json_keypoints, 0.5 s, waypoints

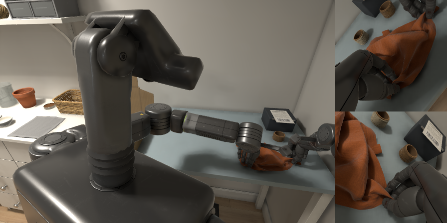R 644 -292 16, -1 -1 -100, 87 50 -1, 1, tips 15 37 125, 21 58 126, 4 48 126, -13 47 122, -27 49 110. L 536 -155 16, -1 0 -100, -100 0 1, 0, tips 16 -41 126, 21 -59 125, 3 -50 126, -12 -47 122, -28 -49 110. Base. Camera -68 -188 567, 71 49 -50, 55 -84 -4
{"right": {"points": [645.7, -291.5, 135.6, 635.0, -297.6, 15.8, 653.3, -287.0, 15.5], "thumb": [15.4, 37.1, 124.6], "index": [20.9, 58.4, 125.9], "middle": [3.9, 48.0, 125.9], "ring": [-12.6, 47.3, 122.0], "little": [-27.4, 49.3, 109.7]}, "left": {"points": [537.2, -154.4, 135.9, 526.0, -154.8, 16.0, 546.0, -154.8, 15.8], "thumb": [16.2, -41.1, 125.8], "index": [21.4, -59.5, 125.3], "middle": [3.3, -50.5, 126.1], "ring": [-12.3, -47.3, 121.6], "little": [-28.0, -48.6, 109.5]}, "base": [0.0, 0.0, 0.000]}

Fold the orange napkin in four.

{"right": {"points": [636.4, -282.9, 209.3, 628.8, -285.3, 89.2, 647.3, -277.8, 89.5], "thumb": [15.5, 44.5, 124.4], "index": [21.1, 47.6, 124.6], "middle": [3.8, 45.5, 125.0], "ring": [-12.6, 47.6, 122.0], "little": [-27.1, 49.4, 109.6]}, "left": {"points": [537.7, -137.7, 207.7, 529.3, -137.3, 87.6, 549.3, -138.2, 87.9], "thumb": [16.4, -58.0, 118.5], "index": [20.3, -51.3, 122.3], "middle": [4.4, -45.6, 123.2], "ring": [-12.3, -48.8, 121.6], "little": [-27.1, -51.1, 109.5]}, "base": [0.1, 0.0, 0.000]}
